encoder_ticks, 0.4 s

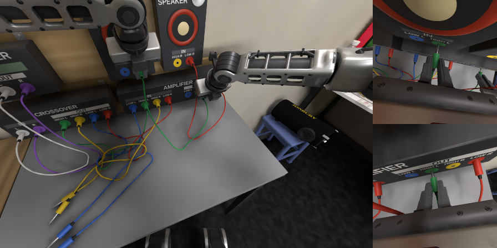R joints 91 28 -103 92 62 -55 55, 572 -63 890, 52 19 -83, 35 -94 0, 12. L joints 109 32 -100 102 77 -87 90, 519 137 1016, 45 17 -88, 35 -94 0, 12. Torso joints 374. Base. Head 0 49. Camera 118 0 1245, 66 0 -75, 0 -100 0
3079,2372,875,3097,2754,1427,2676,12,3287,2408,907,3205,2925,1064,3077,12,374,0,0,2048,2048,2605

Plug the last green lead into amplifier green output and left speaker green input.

3080,2332,870,3016,2782,1458,2637,0,3279,2406,905,3161,2917,1079,3040,0,374,0,0,2048,2047,2605
